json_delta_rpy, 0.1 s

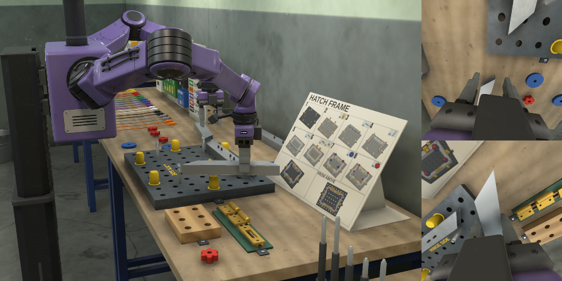R 460 -290 925, 1 -1 -100, -40 -92 0, 40. L 528 244 917, 0 0 -100, -100 7 0, 54. Base. Camera -29 -1551 1384, 28 92 -27, 95 -30 -1

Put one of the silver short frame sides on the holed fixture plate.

{"right": {"position": {"x": -7.8, "y": 16.7, "z": -0.2}, "rotation": {"roll": -0.1, "pitch": 0.1, "yaw": 4.6}, "grip": 0.32}, "left": {"position": {"x": 2.8, "y": 22.5, "z": -0.5}, "rotation": {"roll": -0.2, "pitch": 0.0, "yaw": -0.6}}}
